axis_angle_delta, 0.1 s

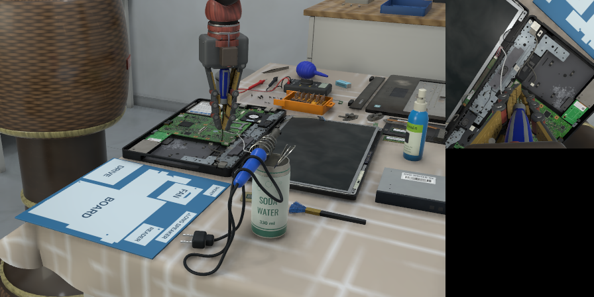R 443 -349 62, 0 0 -100, -97 -25 0, 10. Base. Camera 416 -1443 457, 2 92 -39, 100 -2 1

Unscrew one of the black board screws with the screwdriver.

position: 0.1 0.1 -0.2; rotation: 0.00 0.00 1.00 30.5; gripper: 0.1
base: 0.0 0.0 0.0
